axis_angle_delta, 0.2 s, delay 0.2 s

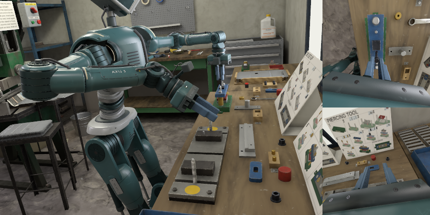R 469 -332 223, 81 1 -59, 1 -100 -1, 38. L 413 375 163, 1 0 -100, 97 -26 1, 12. Base. Camera 579 -1086 502, -32 90 -31, 95 29 -12

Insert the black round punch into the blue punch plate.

right position: 0.0 0.0 0.0
left position: 0.0 -0.1 -0.3; gripper: 0.0
base: 0.0 0.0 0.0
